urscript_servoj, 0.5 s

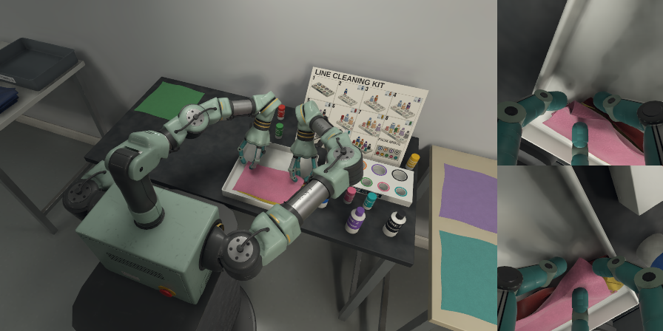R joints 101 33 -110 75 -112 127 -34, 496 -270 32, -42 -11 -90, -79 -44 42, 31, tips 0 -24 147, 20 12 146, -21 12 147. L joints 100 -18 -123 35 -86 125 -27, 495 -75 33, -42 11 -90, 79 -46 -42, 32, tips 0 24 147, 21 -12 147, -20 -12 146. Torso joints 241. Base. Camera -248 -341 946, 61 22 -76, 35 -94 0
servoj([1.7606, 0.5783, -1.9261, 1.3056, -1.9591, 2.2226, -0.5978]) # right
rq_move(199) # right
set_thumb([0.000, -0.024, 0.147]) # right
set_index([0.020, 0.012, 0.146]) # right
set_middle([-0.021, 0.012, 0.147]) # right
servoj([1.7407, -0.3100, -2.1476, 0.6037, -1.4947, 2.1827, -0.4680]) # left
rq_move(198) # left
set_thumb([0.000, 0.024, 0.147]) # left
set_index([0.021, -0.012, 0.147]) # left
set_middle([-0.020, -0.012, 0.146]) # left
set_torso([0.241])
set_base([0.000, 0.000, 0.0000])

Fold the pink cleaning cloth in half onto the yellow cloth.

servoj([1.7530, 0.5445, -1.9593, 1.2442, -1.9412, 2.2647, -0.6543]) # right
rq_move(225) # right
set_thumb([0.000, -0.018, 0.145]) # right
set_index([0.014, 0.008, 0.144]) # right
set_middle([-0.014, 0.008, 0.144]) # right
servoj([1.7399, -0.2787, -2.0539, 0.6896, -1.5701, 2.1401, -0.3762]) # left
rq_move(211) # left
set_thumb([0.000, 0.019, 0.145]) # left
set_index([0.015, -0.008, 0.145]) # left
set_middle([-0.016, -0.009, 0.145]) # left
set_torso([0.242])
set_base([0.000, 0.000, 0.0001])
